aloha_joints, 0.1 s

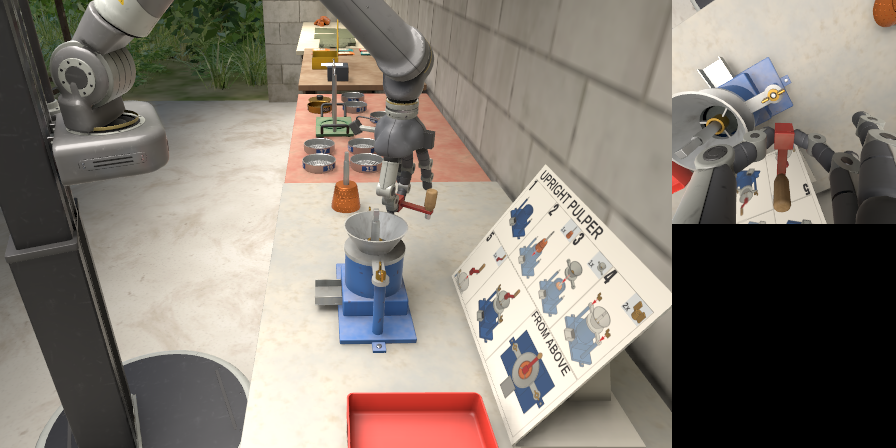R joints 30 38 -4 94 -7 55 -90, 562 -309 186, 3 4 -100, 80 60 5, 18, tips 0 -22 175, 30 97 176, 0 19 177, -30 97 176. Torso joints 834. Camera 78 -1076 623, 36 80 -48, 91 -41 0
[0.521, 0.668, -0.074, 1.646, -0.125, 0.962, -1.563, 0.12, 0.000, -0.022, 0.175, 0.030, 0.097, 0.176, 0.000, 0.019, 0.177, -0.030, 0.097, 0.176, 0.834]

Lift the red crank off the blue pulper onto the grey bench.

[0.392, 0.789, -0.130, 1.600, -0.025, 0.852, -1.212, 0.02, 0.000, 0.000, 0.165, 0.030, 0.097, 0.176, 0.000, -0.014, 0.161, -0.030, 0.097, 0.176, 0.834]
